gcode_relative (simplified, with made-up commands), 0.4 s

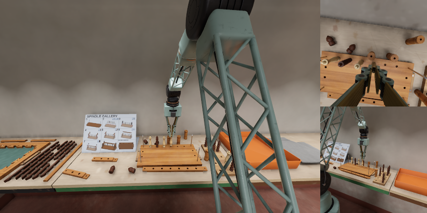R 702 -161 996, 0 0 -100, -33 -94 0, 8. Base. Head -21 20. Camera 67 177 1482, 88 -34 -34, -36 -93 0

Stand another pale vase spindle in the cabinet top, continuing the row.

G91 G1 X0.8 Y0.8 Z-21.2 A0.0 B0.0 C0.0 S0.2
